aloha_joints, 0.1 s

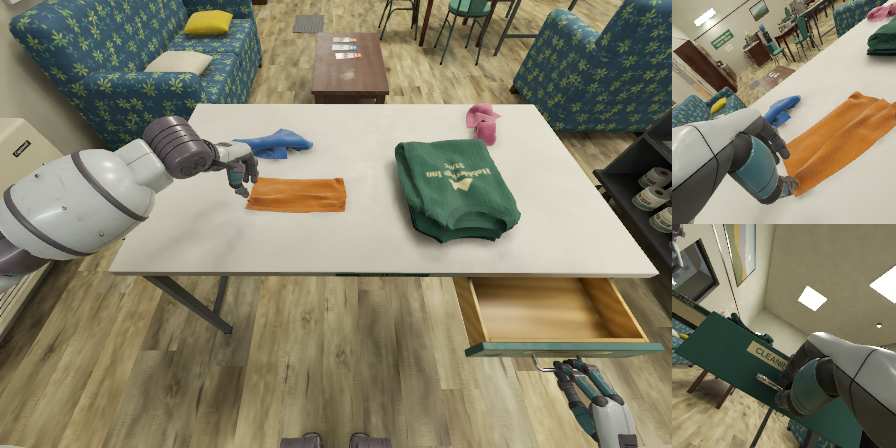R joints 47 78 -123 98 -90 -104 161, 265 -538 704, 84 4 -54, 54 1 84, 3, tips 21 48 153, 30 71 154, 5 71 155. L joints 62 56 -48 117 38 -69 45, 692 238 894, 3 -1 -100, -99 13 -3, 30, tips 21 -32 153, 30 -83 154, 6 -83 154. Torso joints 473. Base. Head 0 55. Camera 193 0 1423, 57 0 -82, 0 -100 0
[1.090, 0.970, -0.843, 2.049, 0.670, -1.212, 0.785, 0.26, 0.021, -0.032, 0.153, 0.030, -0.083, 0.154, 0.006, -0.083, 0.154, 0.816, 1.357, -2.138, 1.713, -1.572, -1.820, 2.817, 0.02, 0.021, 0.048, 0.153, 0.030, 0.071, 0.154, 0.005, 0.071, 0.155, 0.473, 0.000, 0.000, 0.000, -0.001, 0.961]

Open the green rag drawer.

[1.090, 0.971, -0.842, 2.051, 0.669, -1.213, 0.786, 0.25, 0.021, -0.032, 0.153, 0.030, -0.083, 0.154, 0.006, -0.084, 0.155, 0.777, 1.353, -2.147, 1.709, -1.584, -1.865, 2.812, 0.00, 0.024, 0.070, 0.144, 0.029, 0.054, 0.148, 0.006, 0.062, 0.151, 0.473, 0.000, 0.000, 0.000, -0.001, 0.959]
